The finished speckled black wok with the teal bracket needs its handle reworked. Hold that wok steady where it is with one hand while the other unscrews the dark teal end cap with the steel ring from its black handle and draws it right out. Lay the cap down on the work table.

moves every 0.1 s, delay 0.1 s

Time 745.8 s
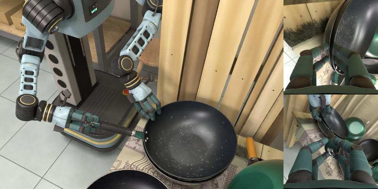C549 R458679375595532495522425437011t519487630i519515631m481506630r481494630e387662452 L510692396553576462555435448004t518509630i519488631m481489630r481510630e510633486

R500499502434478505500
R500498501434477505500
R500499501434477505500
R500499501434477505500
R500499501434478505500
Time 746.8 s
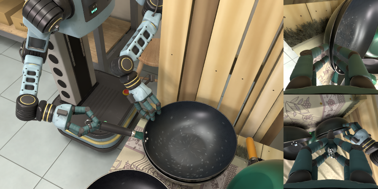C549 R458679375595532495513478597011t519487630i519514631m481506630r481494630e390663453 L510692396553576461555435448004t518509630i519489631m481489631r481510630e510634486

hold
Rt499506498i501489496m501495498r500507497
Ri501489496m501495498
Ri501488495m501495498
Rt500503499i501494498m501497499r500504498
Rt501500500i500499500m500499500r500501500
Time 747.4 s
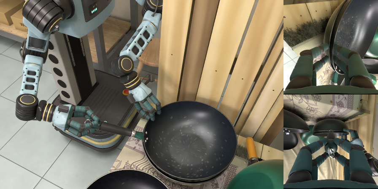C549 R458679375595532494506499600012t519486631i519515631m481507630r481494630e390664453 L510692396553576462555435448004t518509630i519489631m481489631r481510630e509634486

R500499501501500500500t500498500i500502500m500502500r500498500
R500499501503501500500t500496500i500504500m500504500r500496500
R500500501509503499500t499493500i500507500m500513500r500487500
R500500501517506499500t499492500i500508500m500515500r500485500
R499499502529510498500t500496500m500515500r500484500
R499499502544515497500t500499500i500499500m500506500r500494501e500501500
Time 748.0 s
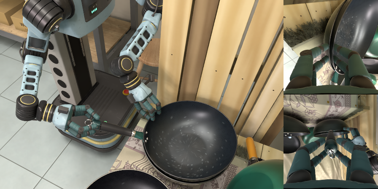C549 R458679375594532494510486599028t519479631i519523631m481518631r481482630e390663453 L510692396553576462555435448004t518509630i519489631m481489631r481510630e509634486

R499499501556519495500t500501500m500501500r500499501
R500499501563521495500m500498501
R500499501565522495500r500502500
R500499501566522495500m500499500
R499499501566522495500m500499500
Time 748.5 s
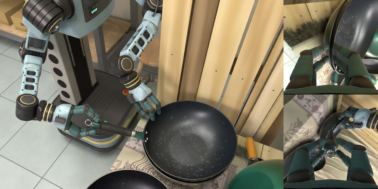C549 R458679375594532495530420551026t519479631i519521631m481521631r481479631e389663453 L510692396553576462555435448004t518509630i519489631m481489631r481510630e510634486

R499499501566523495500
R500499501566523495500
R500499501566523495500
R500499501566522495500
R499499501566522495500
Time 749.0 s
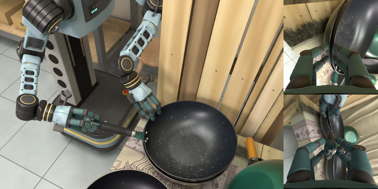C549 R458679375594532494526415455025t519479631i519521631m481521631r481479631e387662453 L510692396553576462555435448004t518509630i519489631m481489631r481510630e510634486

R499499501566522495500e498499499
R499499501566523495500
R500499501566523495500
R500499501565523495500
R500499501565522495500
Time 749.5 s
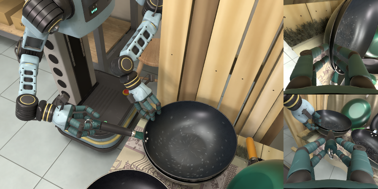C549 R458679375594532495501481402025t519479631i519521631m481521631r481479631e386662452 L510692396553576462555435448004t518509630i519489631m481489631r481510630e510634486

R499499501566522495500
R499499501566522495500
R500499501566523495500
R500499501566523495500
R500499502566523495500
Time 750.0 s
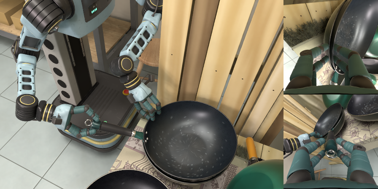C549 R458679375595532495472574439025t519479631i519521631m481521631r481479631e383660451 L510692396553576462555435448004t518509630i519489631m481489631r481510630e510634486

R499499501566522495500
R499499501566522495500
R499499501566522495500e494497497
R500499501566522496500
R500499501565522496500
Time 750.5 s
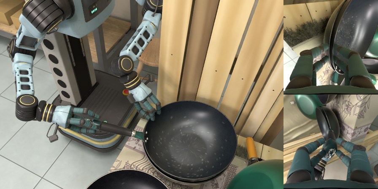C549 R458679375595532495472589535025t519479631i519521631m481521631r481479631e380658450 L510692396553576462555435448004t518509630i519489631m481489631r481510630e510634486

R500499501566523496500
R499499501554519496500
R499499501534512497500
hold
hold
